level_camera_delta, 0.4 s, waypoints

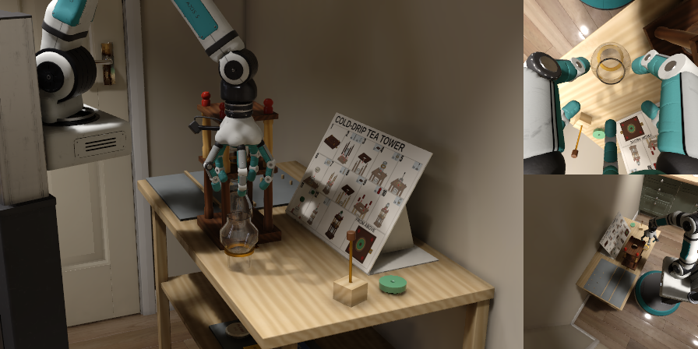R -49 510 1499, 0 100 0, 90 0 43, 88, tips 0 -52 146, 49 -16 146, 30 42 147, -31 42 147, -49 -16 147. Base. Camera 715, 0 31 95, 100 0 0

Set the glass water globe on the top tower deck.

R498559501500506500501t500501500i500500500m500499500r501500500l501500500
